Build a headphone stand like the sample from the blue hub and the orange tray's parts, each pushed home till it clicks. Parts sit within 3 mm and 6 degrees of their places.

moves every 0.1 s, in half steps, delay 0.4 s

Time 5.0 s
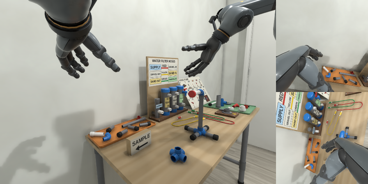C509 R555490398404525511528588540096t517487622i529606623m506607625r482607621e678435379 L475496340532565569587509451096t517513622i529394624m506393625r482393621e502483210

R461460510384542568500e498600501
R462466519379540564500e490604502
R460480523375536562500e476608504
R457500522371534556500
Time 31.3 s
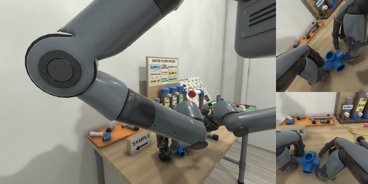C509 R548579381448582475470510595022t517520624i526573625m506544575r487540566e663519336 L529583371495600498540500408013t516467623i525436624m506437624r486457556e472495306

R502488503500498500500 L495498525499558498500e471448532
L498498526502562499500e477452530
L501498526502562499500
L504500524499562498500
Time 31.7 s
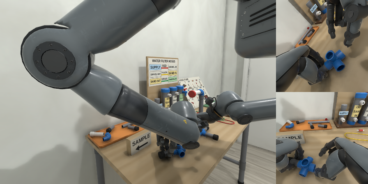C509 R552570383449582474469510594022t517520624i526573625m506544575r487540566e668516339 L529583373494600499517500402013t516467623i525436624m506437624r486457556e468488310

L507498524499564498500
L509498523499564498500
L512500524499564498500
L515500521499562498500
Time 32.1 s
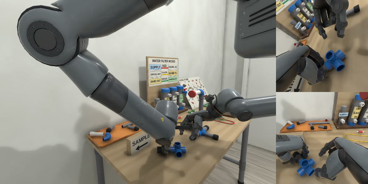C509 R552569383449582474468510594022t517520624i526573625m506544575r487540566e668515340 L529583379494600502466500406013t516467623i525436624m506437624r486457556e464480317

L515500519500558500500
L517502517500552500500
L514502512499540498500
L507502507499526498500
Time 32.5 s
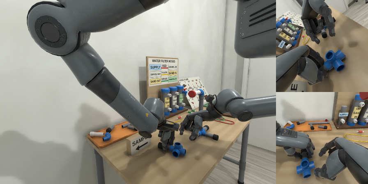C509 R552569383449582474468510594022t517520624i526573625m506544575r487540566e668515339 L531583384496600504431500428013t516467623i525436624m506437624r486457556e464475327

L504502502499514498500
L503502501
hold
hold
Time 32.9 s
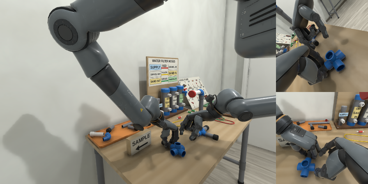C509 R552570383449582474468510594022t517520624i526573625m506544575r487540566e668515339 L534583387497600505410500456013t516467623i525436624m506437624r486457556e465472337

Rt500502500i500498500 L503502501498500501500t504472488i499514495m500515493
Lt500495498i500503499m500503499
Lt500501500i500499500m500499500
Lt500501500i500498500m500498500
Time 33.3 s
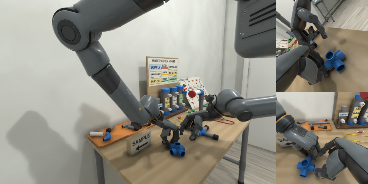C509 R552570383449582474468510594022t517520624i526573625m506544575r487540566e668515339 L534583387498600505409500460013t516467623i525436624m506437624r486457556e466472337

Lt500501500i500498500m500498500
Lt500501500i500497500m500498500
Lt501508500i501493500m500493500r500501503
Lt501511500i501493500m500492500r500502506
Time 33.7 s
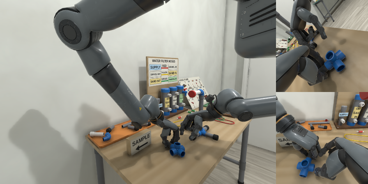C509 R552570383449582474468510594019t517522624i526571625m506544575r487540566e668515339 L534583387497600505408500460017t516469623i525435624m506436625r486457556e466471338

Lt501507500i500496500m500495500r500503507
Li500500501m500499500r500501506
Lt500499500i500501500r500500504
Lr500500503
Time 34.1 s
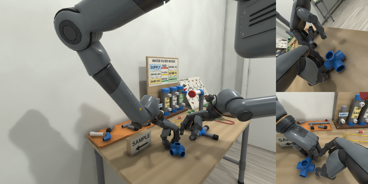C509 R552570383449582474468510594019t517522624i526571625m506544575r487540566e668515340 L534583387498600504409500460027t516474623i526430624m506431625r487458558e466471338

hold
L500498500
L500490500
L499474498500498500500
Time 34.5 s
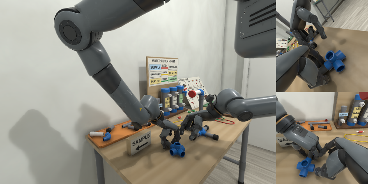C509 R552570383449582474468510594019t517522624i526571625m506544575r487540566e668515339 L534583387498600504409500460033t517478623i526428625m506428625r487459566e466471338

L494456502500494500500
Ri500501500 L484438509500484500500
L471430518502470499500
L457432525502458499500
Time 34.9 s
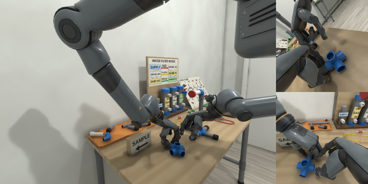C509 R552570383449582474468510594019t517522624i526570625m506544575r487540566e668515339 L534580387497600505409500459033t517478623i526429624m506428625r487460566e465469338

R499504498 L446442530499450498500
R496516498 L442454536499446498500
R489528495500498500500 L440466539502444499500e494470477
R484540491 L440474539502444499500e496478483
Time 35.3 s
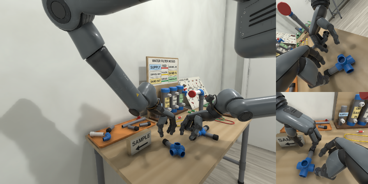C509 R552570383449582474468510594019t517522624i526571625m506544575r487540566e668515340 L528566391497600505419500441033t517478623i526428624m506428625r487460566e462457333

R480544489 L440478539502444499500e498482490
R479538488 L439482535500442500500e499486496
R482528488 L440484537500444500500
R484518491 L442488536502444499500
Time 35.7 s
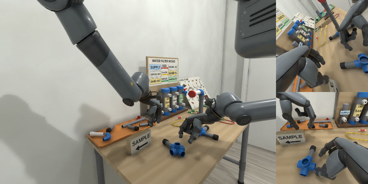C509 R550575382449582473467510594019t517522624i526571625m506544575r487540566e665517338 L515558399497600503450501413033t517478623i526428624m506428625r487460566e460451327

R489510495 L441492538502444499500
R493504497 L441494538500444500500
R496500498 L440498537500444500500
L440500537500442500500
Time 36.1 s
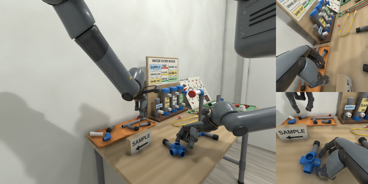C509 R546582380449582473467510594019t517522624i526571625m506544575r487540566e659520336 L502554407497600502492502400033t517478623i526428624m506428625r487460566e460449327

L441502538500444500500
L441506538500444500500
R500500500 L441510538500444500500
L440514537500444500500
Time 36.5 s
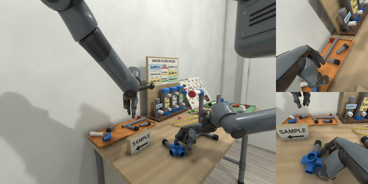C509 R545582379449582473467510594019t517522624i526571625m506544575r487540566e658520335 L489554416498600500534501406033t517478623i526428624m506428625r487460566e461451330

L440520537500442500500e518532546
L441526538500442500500
L444532539500446500500
L450542533500450500500
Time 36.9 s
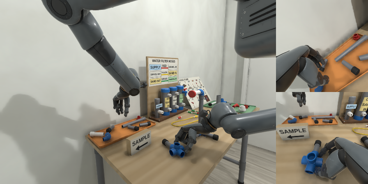C509 R545582379449582473467510594019t517522624i526571625m506544575r487540566e658520335 L476556424499600499570501429033t517478623i526428624m506428625r487460566e463458337

L458542527501458502500
L469536519501470502500
L482524513500484500500
L493512505500492500500
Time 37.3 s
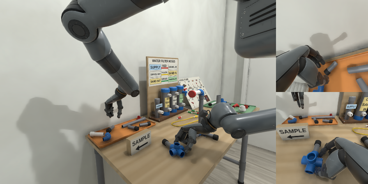C509 R545582379449582473467510594019t517522624i526571625m506544575r487540566e658520335 L464563432500600499593500463033t517478623i526428624m506428625r487460566e469467347

hold
hold
hold
Rt500505500i500495500 L500506500500502500500
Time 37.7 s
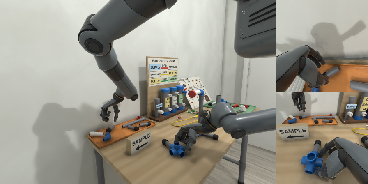C509 R545582379449582473467510594019t517522624i526571625m506544575r487540566e658520335 L459568435500600499598500478033t517478623i526428624m506428625r487460566e473473352

Rt500506500 L498516501
Ri499495500 L498526501500502500500
Rt501512497i499489497m500500499r500500499 L497534499501504502500
Rt502523492i498478491m500500497r500500497 L497538499
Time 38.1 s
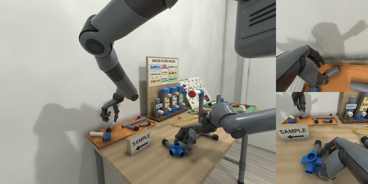C509 R545582379449582473467510594018t517523624i526570625m506544575r487540566e658520335 L459569435500600499598500478033t517478623i526428624m506428625r487460566e473473352

Rt503527490i498475489 L497540499
Rt503521493i498479492m500500497r500500497 L500534500
Rt505518495i499482494m500500497r500500497 L502526499
Rt505515496i499484495m500500497 L500514500
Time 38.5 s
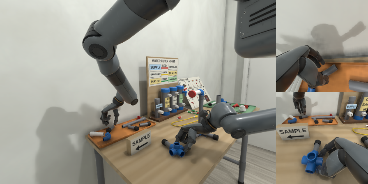C509 R545582379449582473467510594009t516529623i525565624m506544574r487540565e658520335 L458576435499600499597500476033t517478623i526428624m506428625r487460566e476478353

Rt505511497i499488496m500500497r500500497 L500508500
Rt504508498i499491497m500500497 L500504500
Rt503505499i499493498m500500497r500501497
Rt503504499i500495498m500500497
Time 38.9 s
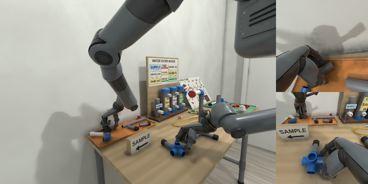C509 R545582379449582473467510594008t515530623i525565625m506544570r487540561e658520335 L458582435499600499597500476033t517478623i526428624m506428625r487460566e479482354

Rt502506499i499493498m500500497
Rt502508498i499492498m500501498r500501499 Lt500498500i500502500m500503500
Rt502513497i499487497 Lt500496500i500504500m500505500
Rt502517496i498484495r500501499 Lt500496500i500504500m500505500
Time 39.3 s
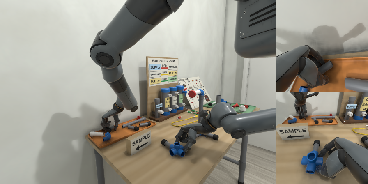C509 R545582379449582473467510594010t517528623i525565625m506544566r487541558e658520335 L458582435499600499597500476033t517478623i526428624m506428625r487460566e479482354

Rt502515496i499485495 Lt500496500i500504500m500505500
Rt503513497i499487496 Lt500496500i500504500m500505500
Rt503509498i499490497m500500499 Lt500496500i500504500m500505500
Rt503507499i499493498 Lt500496500i500504500m500505500
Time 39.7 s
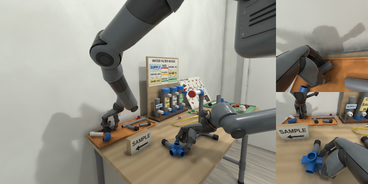C509 R545582379449582473467510594009t516529623i525564625m506545564r486542557e658520335 L458582435499600499597500476025t517475623i525432624m506433625r487460566e479482354

Rt502505499i499495499m500500501 Lt500496500i500505500m500503500
Rt502504499i500496499m500500502r500500501 Lt500501500i500505500m500500499
Rt502504499i500497499m500499503r500499503 Lt501491498i500504499m500505498
Rt502503499i500497499m500499504r500499504 Lt503472489i499512495m500514493r500500498
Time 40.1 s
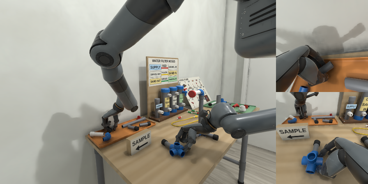C509 R545582379449582473467510594010t516528623i525565625m506545563r486543557e658520335 L458582435499600499597500476018t517472624i525436625m506438625r487460566e479482354

Rt501503500i500498500m500499504r500499504 Lt506457478i498519491m500521489r500500497
Rt501505499i500495499 Lt507455475i498522490m500522488
Rt501509498i499491497m500501500r500500499 Li498523490m500523488r500500497
Rt501508499i499493498m500500498r500501497 Lt507458477r500500497
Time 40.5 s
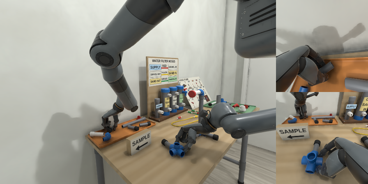C509 R545582379449582473467510594011t517527623i525565625m506544566r487542559e658520335 L458582435499600499597500476015t517470623i525439624m506440624r487460566e479482354

Rt501506499i499495499 Lm500523487
Rt501505499m500500498r500500499 Lr500500497
Rt501504499i499496499m500501500r500500501 L500498500
Rt501503499i499497499m500500501r500499502 L500492500
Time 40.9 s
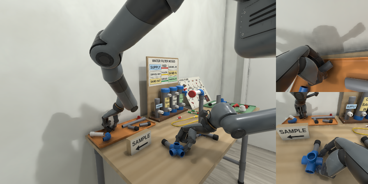C509 R545582379449582473467510594010t517528624i525565625m506544568r487542559e658520335 L458582435499600499597500476012t516467622i525439624m506439624r487460562e479482354

Rt501502499m500500503r500499503 L500480500r500499498e489480498
Ri500498499 L504462495500502500500e478466493
Rt501504499i500497499m500500503r500500502 L511442488500506500500
Rt501508499i499493498m500500501 L522426475500510500500r500499499
